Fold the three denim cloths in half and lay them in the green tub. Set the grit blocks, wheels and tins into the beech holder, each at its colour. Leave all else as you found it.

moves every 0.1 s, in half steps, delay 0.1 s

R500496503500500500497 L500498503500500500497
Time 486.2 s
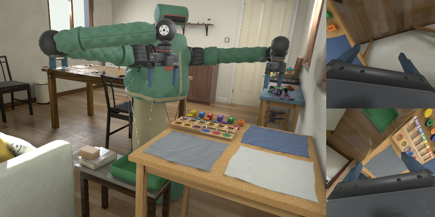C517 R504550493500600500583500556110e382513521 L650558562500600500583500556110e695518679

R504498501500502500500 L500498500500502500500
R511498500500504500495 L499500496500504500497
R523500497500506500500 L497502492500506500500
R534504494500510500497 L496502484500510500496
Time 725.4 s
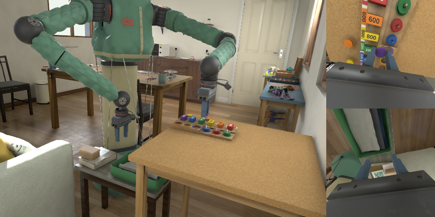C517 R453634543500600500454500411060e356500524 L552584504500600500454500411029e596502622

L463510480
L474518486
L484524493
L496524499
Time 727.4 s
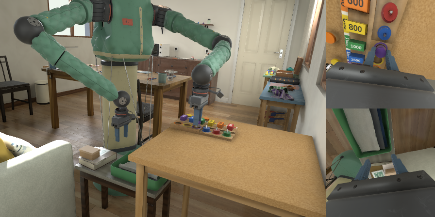C517 R453634543500600500454500411060e356500524 L545592500500600500454500411029e588506616

L500504503
L500504503
L501504501
L500504503
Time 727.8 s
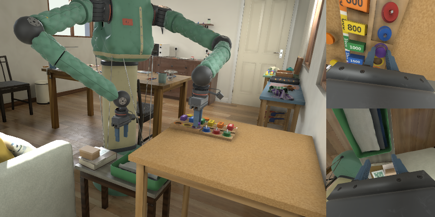C517 R453634543500600500454500411060e356500524 L545594500500600500454500411029e588507616

L500504503
hold
hold
hold
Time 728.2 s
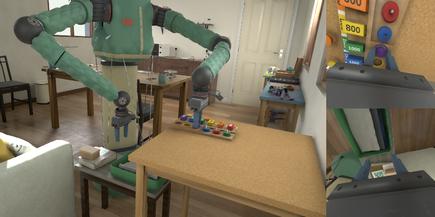C517 R453634543500600500454500411060e356500524 L544595500500600500454500411029e587508616

L501498504500500500510
L501498504500500500507
hold
hold
hold
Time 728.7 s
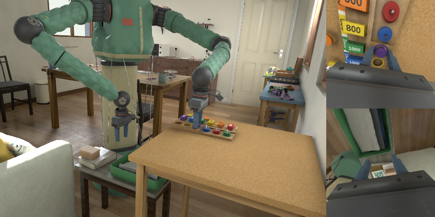C517 R453634543500600500454500411060e356500524 L545595500500600500454500411036e587508616

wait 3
L500490503
L500484503
L500474503
L503466506
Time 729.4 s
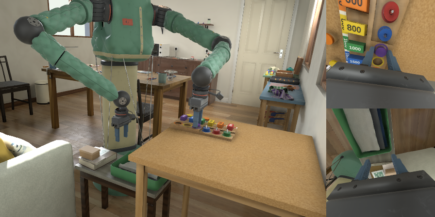C517 R453634543500600500454500411060e356500524 L545594500500600500454500411036e588507616

L509462517
L514466531500500500503e517484511
L521478544
L526488551
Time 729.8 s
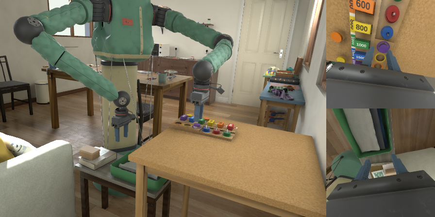C517 R453634543500600500454500411060e356500524 L546588503500600500454500411039e592504619

L526498554
L527498552
L527498552
L526496554500500500503
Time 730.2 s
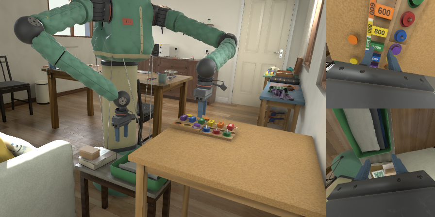C517 R453634543500600500454500411060e356500524 L551586513500600500454500411039e600503628

L526496554
L526498554
L526502551e520502531
L524510549e517502528
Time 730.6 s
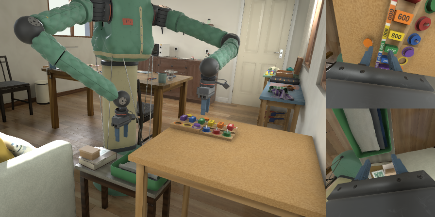C517 R453634543500600500454500411060e356500524 L557586524500600500454500411042e607503637

L519524538
L511536525
L506542514
L503538506
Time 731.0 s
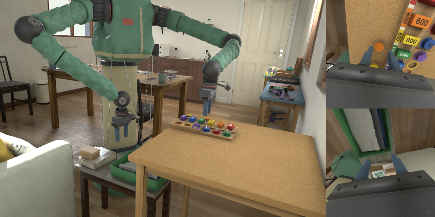C517 R453634543500600500454500411060e356500524 L560591531500600500454500411042e610503644

L500526503
L497514503
hold
L500500503
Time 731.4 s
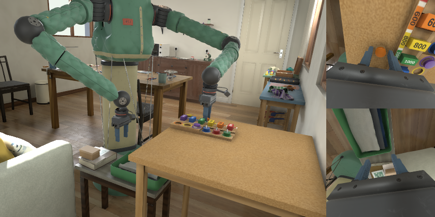C517 R454634543500600500454500411060e356500524 L561598532500600500454500411042e609507644

L501498501500500500496
hold
L500496503500500500496
L500496503500500500496
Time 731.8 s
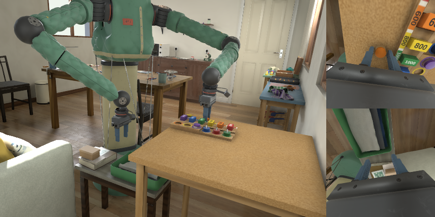C517 R453634543500600500454500411060e356500524 L561598532500600500454500411038e609507644

hold
L499496501500500500496
L500498503500500500496
L500498503
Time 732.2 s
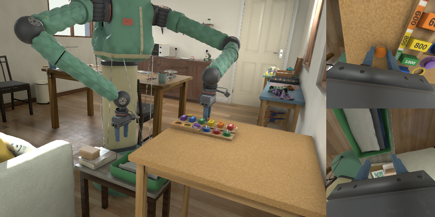C517 R453634543500600500454500411060e356500524 L561598532500600500454500411030e609507644

L500498503500500500496
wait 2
L501496501500500500496
L501496501500500500496
L500496503500500500505
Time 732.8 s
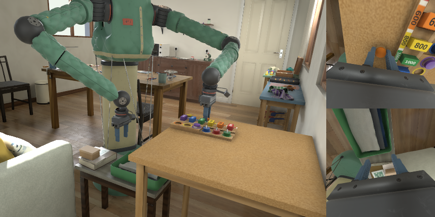C517 R453634543500600500454500411060e356500524 L561598532500600500454500411029e609507644

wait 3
L500494503
L499490501
L500484500
L500478503
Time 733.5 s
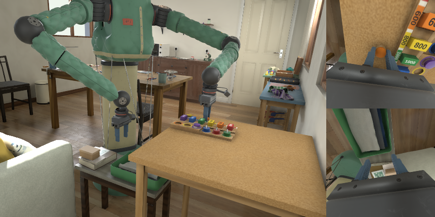C517 R453634543500600500454500411060e356500524 L561597532500600500454500411029e609506644

L500470503
L499464501
L496458499
L491456497e497482483
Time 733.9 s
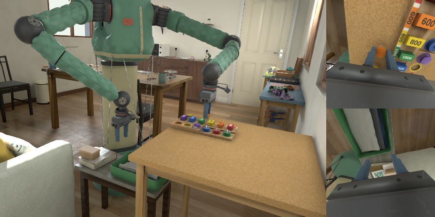C517 R453634543500600500454500411060e356500524 L561592532500600500454500411029e610504644

L480460489
L466468480
L455480475
L450490473
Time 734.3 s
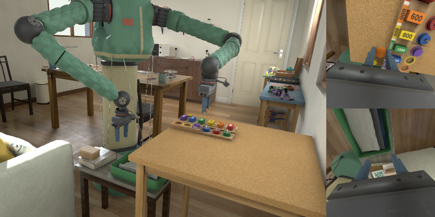C517 R453634543500600500454500411060e356500524 L557585529500600500454500411029e610501641

L449498472
L448498471
L449496472
L449496472e460506449
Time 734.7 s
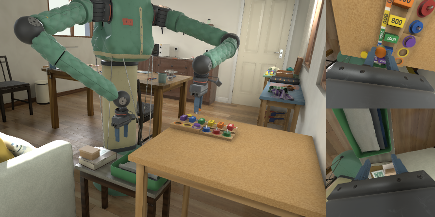C517 R453634543500600500454500411060e356500524 L546584523500600501454501411029e604502633

L449496472497500500500
L452496472
L452498475
L452498475
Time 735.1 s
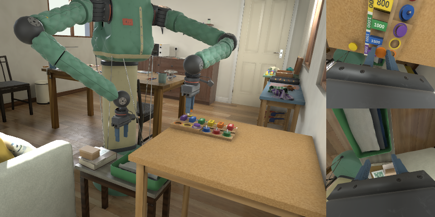C517 R453634543500600500454500411060e356500524 L536584517500600500455500411029e597503625

L459504476
L465510482
L476518487
L486524494
